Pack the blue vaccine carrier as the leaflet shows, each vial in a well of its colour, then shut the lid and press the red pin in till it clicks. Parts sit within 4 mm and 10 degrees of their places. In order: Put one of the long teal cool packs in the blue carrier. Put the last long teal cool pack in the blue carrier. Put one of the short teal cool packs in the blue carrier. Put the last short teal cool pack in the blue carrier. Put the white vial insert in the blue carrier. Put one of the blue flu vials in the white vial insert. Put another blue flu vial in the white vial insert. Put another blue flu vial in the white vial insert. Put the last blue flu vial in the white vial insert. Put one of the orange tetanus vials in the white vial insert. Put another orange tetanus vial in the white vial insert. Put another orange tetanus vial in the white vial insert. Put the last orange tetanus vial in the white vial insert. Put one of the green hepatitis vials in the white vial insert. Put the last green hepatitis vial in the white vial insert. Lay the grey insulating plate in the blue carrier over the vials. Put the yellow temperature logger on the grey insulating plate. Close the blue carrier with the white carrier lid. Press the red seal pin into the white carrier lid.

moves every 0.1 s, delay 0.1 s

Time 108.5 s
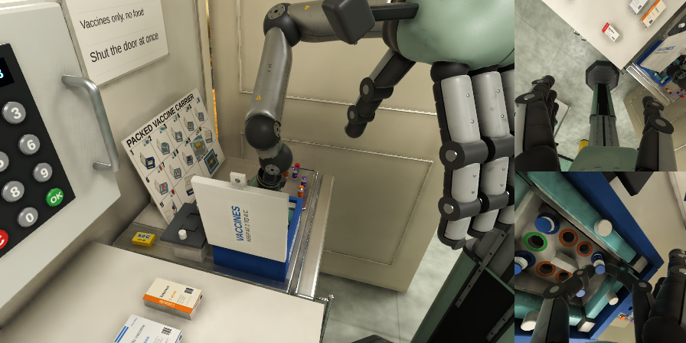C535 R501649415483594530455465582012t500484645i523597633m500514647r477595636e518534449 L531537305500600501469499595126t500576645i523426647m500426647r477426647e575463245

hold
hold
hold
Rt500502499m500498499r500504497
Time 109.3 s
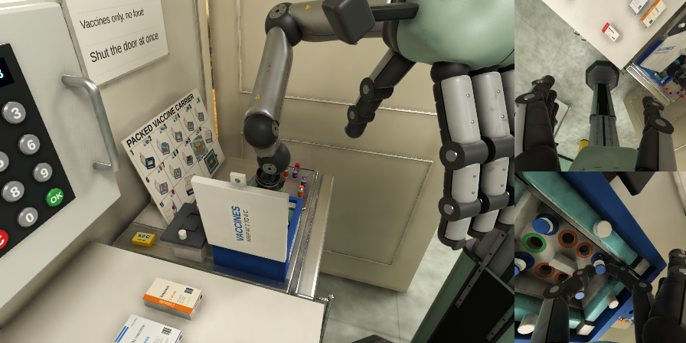C535 R500650415484595529455467583013t500484645i523597633m500515647r477595636e519534450 L531537305500600501469499595126t500576645i523426647m500426647r477426647e575463245

Rm500501500
Rt500497500m500503500r500499501
Rt500498500i500502499r500503498
Ri500503497r500507495
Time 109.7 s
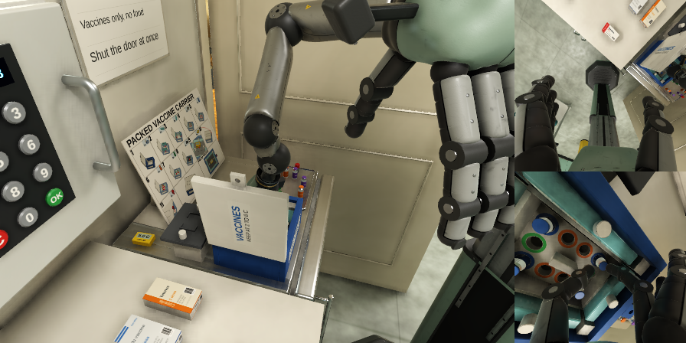C535 R500650415484595529455467583017t500482645i523597633m500516647r477593637e519534450 L531537305500600501469499595126t500576645i523426647m500426647r477426647e575463245

Ri500503497r500506495
R501498500i500502498
R502490500m500499500
R503480501m500500499r500503497
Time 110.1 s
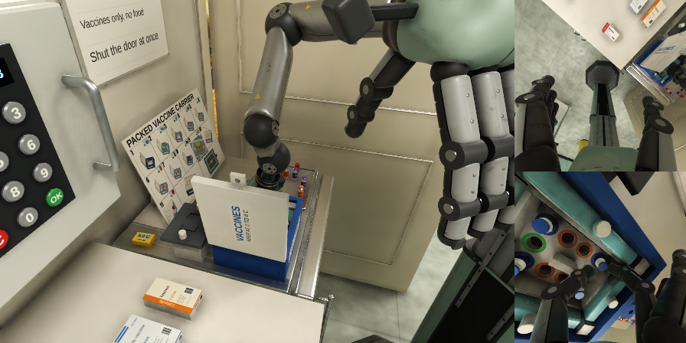C535 R500650415484595529455467583020t500481645i523600631m500518647r477598633e519534450 L531537305500600501469499595126t500576645i523426647m500426647r477426647e575463245

R510471510499502499500t500498499i500501499m500502499r500503497
R519466520498504498500t500498500r500504497
R530475531496507498500i500501499
R537489539495509498500
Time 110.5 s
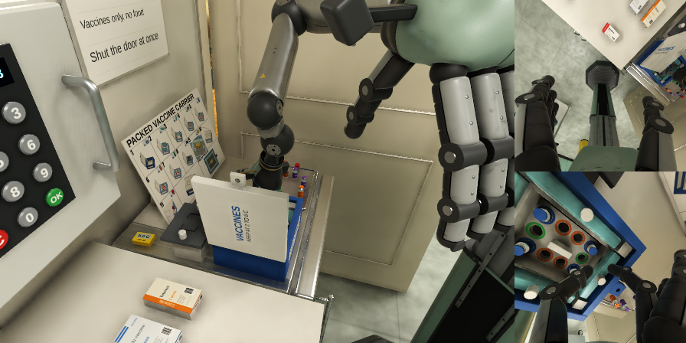C535 R504639420487595527457470585022t500480645i523602630m500519646r477599633e524528459 L531537305500600501469499595126t500576645i523426647m500426647r477426647e575463245

R541496542495510498500t500499500
R542498543495510498500
R542500542494510498500
R541502540494510498500
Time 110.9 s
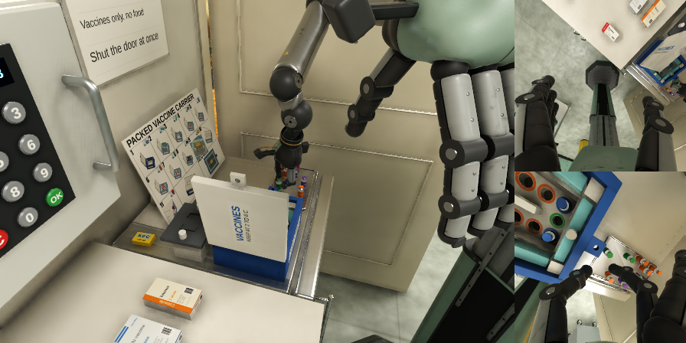C535 R522636437493598521469478593024t500479645i523602629m500520646r477602629e550525479 L531537306500600501469499595126t500576645i523426647m500426647r477426647e575463245

R535513533496508499500
R526526523497506499500
R515529513
R506524505499501500500
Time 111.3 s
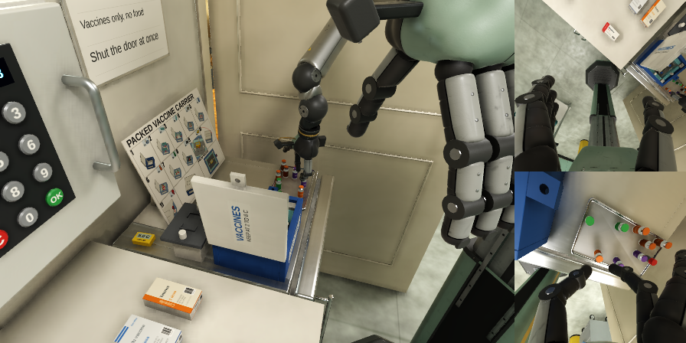C535 R537642452497599514480485597024t500478645i523602629m500520646r477602629e572521486 L532536305500600501469499595126t500576645i523426647m500426647r477426647e575463244

R501513501
R501503499
R503499499
hold
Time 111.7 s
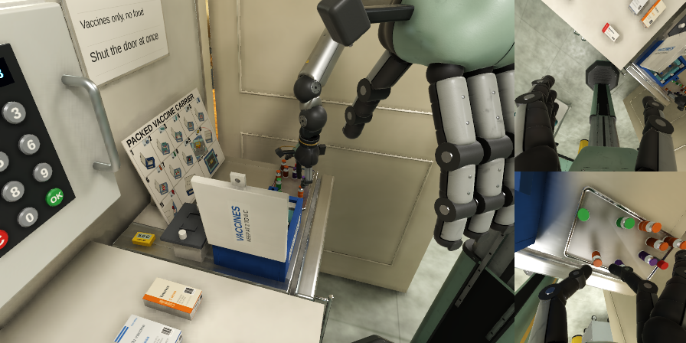C535 R538649453498599513481486597024t500478645i523602629m500520646r477602629e569522486 L531537305500600501469499595126t500576645i523426647m500426647r477426647e575463244

hold
hold
R500500499
R499500499
